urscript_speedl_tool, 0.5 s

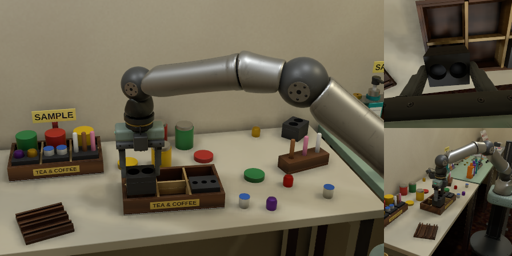R -112 652 1101, 0 100 0, 99 0 15, 69. Camera 1573, 1 44 90, 100 -2 0

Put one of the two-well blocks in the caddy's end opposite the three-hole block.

speedl(in_tool([0.003, 0.000, 0.009, 0.00, 0.00, 0.00]), a=5)
rq_move(115)
